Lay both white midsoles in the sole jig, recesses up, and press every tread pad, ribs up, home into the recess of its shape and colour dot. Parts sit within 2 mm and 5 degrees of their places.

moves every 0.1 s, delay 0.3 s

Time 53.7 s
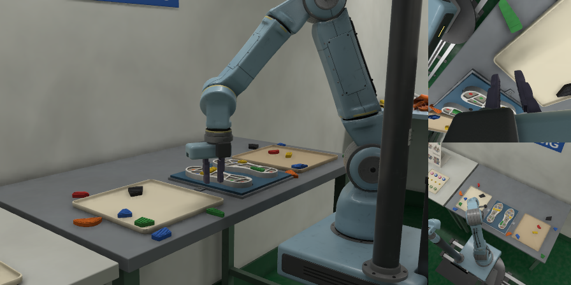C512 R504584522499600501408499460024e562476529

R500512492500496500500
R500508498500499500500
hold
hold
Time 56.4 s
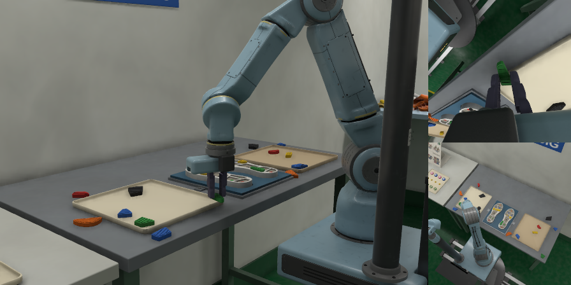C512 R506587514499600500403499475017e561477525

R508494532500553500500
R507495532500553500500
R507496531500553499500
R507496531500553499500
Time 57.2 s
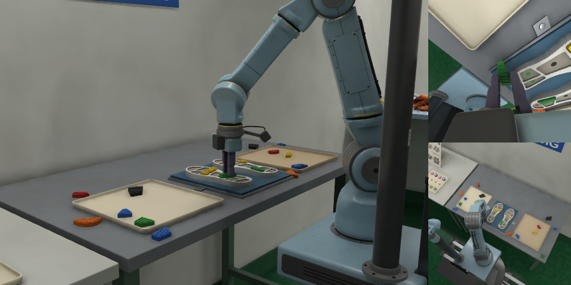C512 R512582541499600499478500598017e570474528

R506501526501544500500e495501500
R505503521501536500500
R503506513500522500500
R502508507500510500500
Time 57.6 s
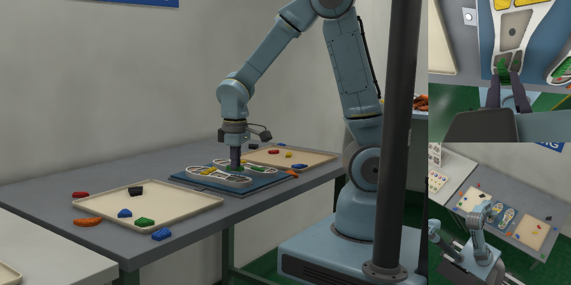C512 R515582552499600500543501590017e570474530

R501506502
hold
R500500499500500500500
hold
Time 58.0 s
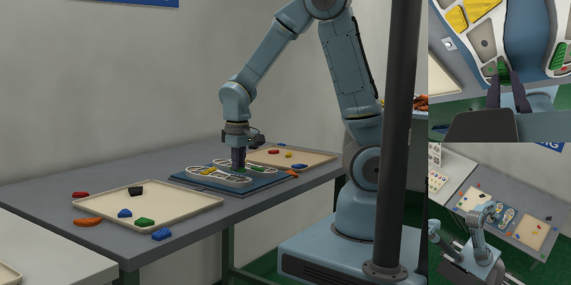C512 R517585557499600500567500574017e567475530

R500500500
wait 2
R500504500
R500507500500500499500
R500507501
R499505501
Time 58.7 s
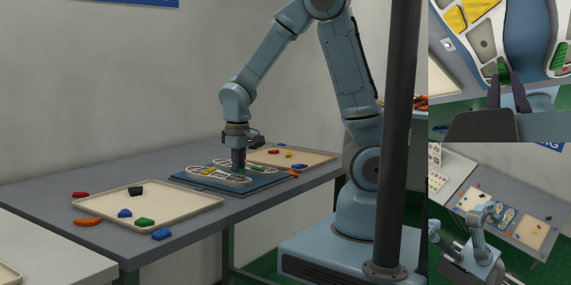C512 R517585557499600500567500574017e567475530

R500505500
R500506500
R500506500
R500505500
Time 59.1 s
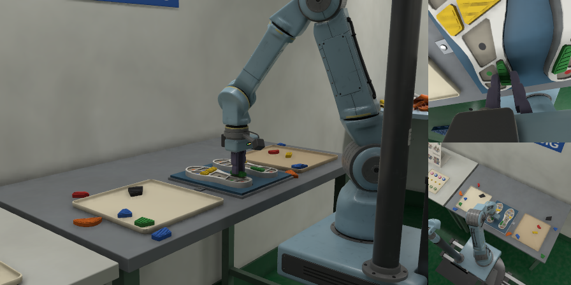C512 R517588558500600500567500574017e564476530

hold
hold
R499502500500500500515
R499501499500500500506
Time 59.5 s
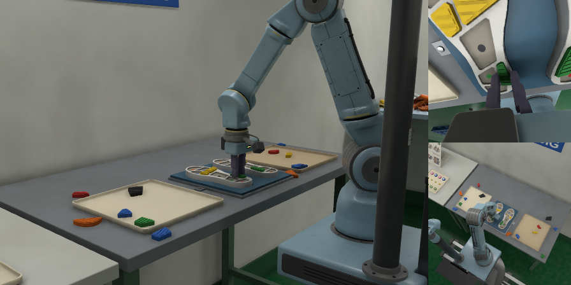C512 R517589557500600500567500574017e562476531

hold
hold
R500499500
hold
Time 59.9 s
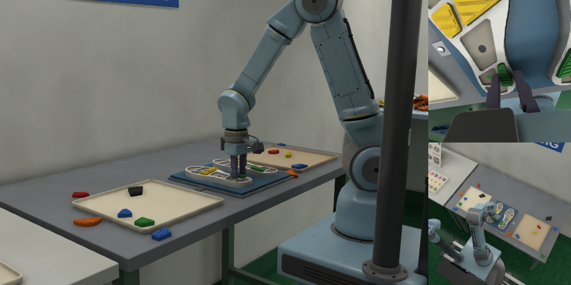C512 R516590557500600500567500574023e562476531

hold
hold
R498493497500498500500
R494486492500496500500
R485485479500490501500
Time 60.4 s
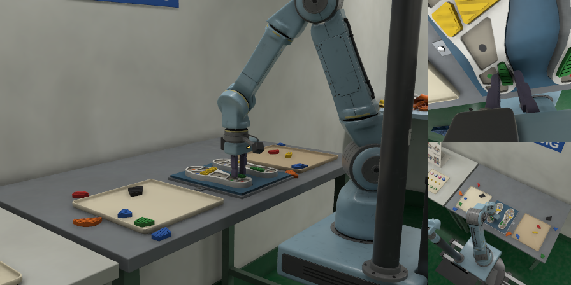C512 R516590557500600500567500574023e562476531

R476489465500482500518
R469492454500477500500
R467494450500475500500
R465496448500474500500
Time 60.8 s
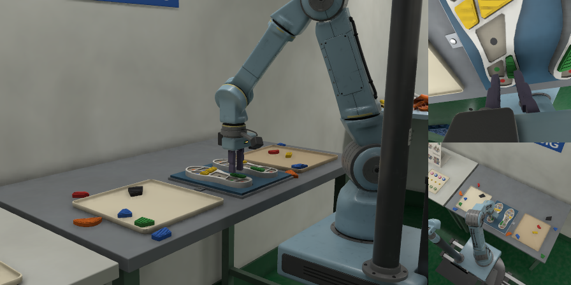C512 R513585553499600500561500579023e565475529

R464498448500474500500
R464500447500474500500
R465501447500474500500
R465502448499474501500
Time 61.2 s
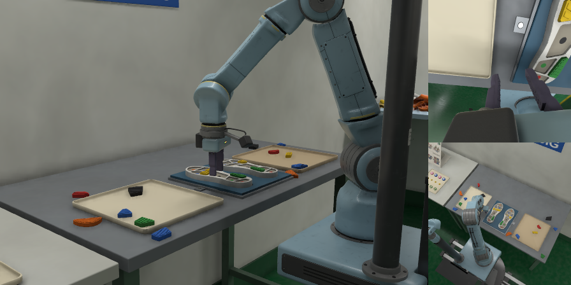C512 R499582532500600501529499596041e560477523

R465503449499474501500
R466505450500475500500e472519479
R467507451500476500500
R471510457500479500500
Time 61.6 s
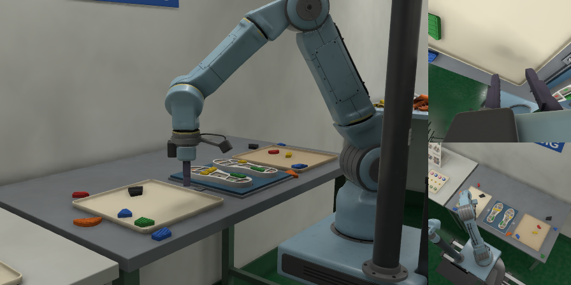C512 R483582509499600501490499599041e549483516

R477511468499484501500
R486512480499490501500
R494512492
R499508499500499500500
